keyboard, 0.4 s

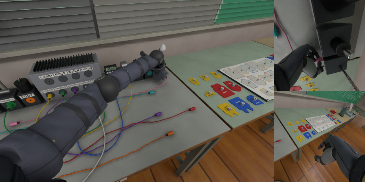R 488 206 144, -20 97 16, 64 1 77, 13, tips 15 27 125, 15 67 126, 7 43 74, -10 40 66, -22 39 60. L 172 451 682, 60 35 72, 28 -93 23, 4, tips 17 -34 105, 18 -62 108, 7 -43 71, -10 -41 62, -21 -40 57. Base. Head 20 43. Camera 1296, 0 68 74, 100 0 0

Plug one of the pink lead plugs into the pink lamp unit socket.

R> x1 L> d1 s1 z6 thumb 0 2 1 index 0 -3 0 middle -1 0 1 ring 0 0 3 little 0 1 1
